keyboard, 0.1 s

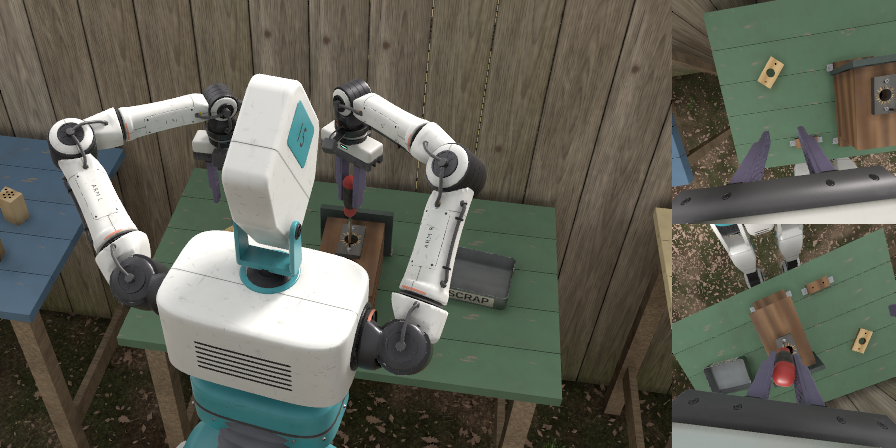R 35 1186 1335, 0 100 0, -76 0 65, 29. L -232 1232 1386, 0 100 0, 99 0 -17, 50. Base. Camera 1489, 0 69 73, 100 0 0

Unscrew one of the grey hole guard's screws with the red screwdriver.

R> e11 x29
